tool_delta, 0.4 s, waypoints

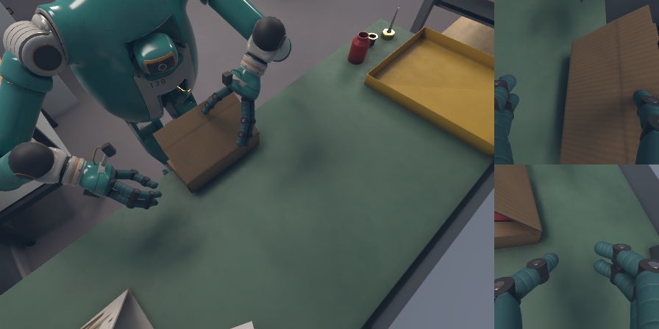R -256 582 295, 79 61 0, 35 -45 -82, 39, tips 0 -29 145, 12 28 147, -12 27 147. L -91 559 469, -50 73 -47, -68 0 74, 126, tips 0 73 146, 12 -74 147, -12 -74 146. Base. Camera 716, -5 85 53, 100 6 0

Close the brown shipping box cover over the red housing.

R500500500500500500501t500500500i500500500m500500500 L461542548515461510500t500503499i500500500m500500500 B500500500
